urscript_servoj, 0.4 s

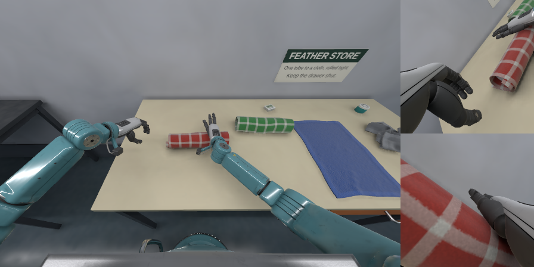R joints 35 7 -48 72 -37 -42 77, 627 -52 817, 54 10 -84, 84 -6 54, 29, tips 56 104 74, 26 143 97, 5 153 102. L joints 24 50 -23 116 44 -55 12, 516 250 928, 23 -10 -97, -88 40 -25, 34, tips 15 -22 124, 21 -71 125, 4 -72 125. Torso joints 319. Base. Head 0 49. Camera 142 0 1372, 66 0 -75, 0 -100 0
servoj([0.6051, 0.1239, -0.8396, 1.2642, -0.6460, -0.7346, 1.3526]) # right
rq_move(177) # right
set_thumb([0.056, 0.104, 0.074]) # right
set_index([0.026, 0.143, 0.097]) # right
set_middle([0.005, 0.153, 0.102]) # right
servoj([0.4223, 0.8650, -0.3942, 2.0184, 0.7732, -0.9550, 0.2176]) # left
rq_move(164) # left
set_thumb([0.015, -0.022, 0.124]) # left
set_index([0.021, -0.071, 0.125]) # left
set_middle([0.004, -0.072, 0.125]) # left
set_torso([0.319])
set_base([0.000, 0.000, 0.0000])
set_head([0.0022, 0.8512])

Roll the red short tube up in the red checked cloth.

servoj([0.6011, 0.1239, -0.8391, 1.2575, -0.6641, -0.7255, 1.3663]) # right
rq_move(174) # right
set_thumb([0.056, 0.104, 0.075]) # right
set_middle([0.004, 0.153, 0.102]) # right
servoj([0.2973, 0.7175, -0.3658, 2.1297, 0.4240, -0.9729, 0.4338]) # left
rq_move(163) # left
set_middle([0.004, -0.071, 0.125]) # left
